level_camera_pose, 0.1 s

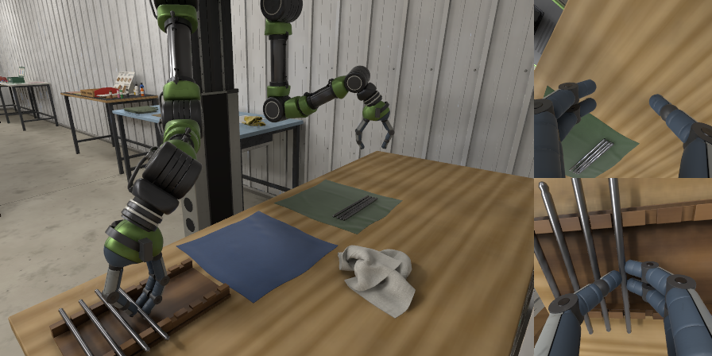R -222 390 459, -7 99 -8, 69 10 72, 3, tips 0 -10 145, 12 10 147, -12 10 146. L 375 296 1166, 0 100 0, 99 0 -15, 60, tips 0 39 146, 12 -38 147, -12 -38 147. Base. Camera 1279, 0 34 94, 100 1 0
R444597365493599492569510572003t500500500i500500500m500500500 L594574542500600500599500485060t500500500i500500500m500500500 B500500500

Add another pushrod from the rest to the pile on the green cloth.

R445596365493599492569510572000t500512495i500489495m500490496
